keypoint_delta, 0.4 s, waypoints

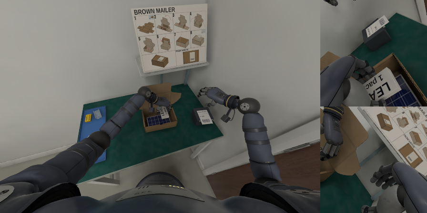R 256 473 418, -16 87 46, -63 -45 63, 50, tips 15 14 125, 21 79 126, 4 79 125, -12 80 122, -28 82 109. L 28 599 422, 4 100 2, -97 4 -23, 45, tips 15 -14 124, 21 -73 125, 4 -73 125, -12 -73 122, -27 -69 109. Base. Head 0 52. Camera 1469, 0 79 62, 100 0 0

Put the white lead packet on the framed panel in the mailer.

R500500500496497502502501497t500500500i500500500r500500500 L497540504514500504485501498t500483498i500507499m500505499r500503499l500500500 B500500500 E500499
